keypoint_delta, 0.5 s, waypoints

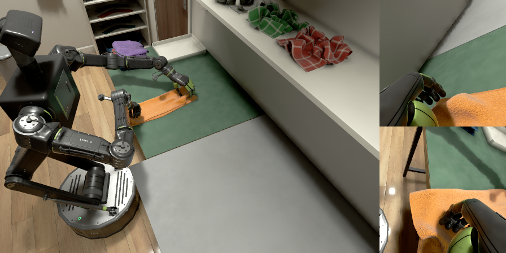R -313 976 889, -4 98 -21, 17 21 96, 49, tips 15 14 124, 21 78 125, 5 78 125, -13 80 121, -28 81 109. L -23 973 1074, 27 95 -14, -85 31 43, 53, tips 15 -14 124, 21 -82 125, 4 -82 125, -13 -83 122, -27 -85 109. Base. Camera 1803, 0 76 65, 100 0 0

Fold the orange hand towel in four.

R506500516499500496500502504t500500500i500501500m499502501r500499501 L480501508496502501504499497t500505500r500500500l500500500 B500500500
